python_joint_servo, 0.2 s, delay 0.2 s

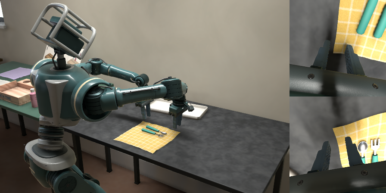R joints 98 38 -118 82 -75 66 -63, 528 -218 828, -1 9 -100, -98 -21 -1, 30. L joints 85 11 -97 80 -93 75 -8, 483 -23 829, 3 -10 -99, -98 -21 -1, 30. Torso joints 336. Base. Camera -573 -1292 1620, 59 71 -38, 76 -65 -3
right.servo_j([1.718, 0.662, -2.053, 1.433, -1.305, 1.152, -1.102])
right.gripper.move(0.030)
left.servo_j([1.483, 0.194, -1.692, 1.403, -1.625, 1.317, -0.138])
left.gripper.move(0.030)
torso.move(0.336)
base.move(0.000, 0.000, 0.000)

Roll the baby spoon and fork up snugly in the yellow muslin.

right.servo_j([1.696, 0.655, -2.057, 1.425, -1.315, 1.133, -1.102])
left.servo_j([1.463, 0.189, -1.703, 1.389, -1.639, 1.300, -0.144])
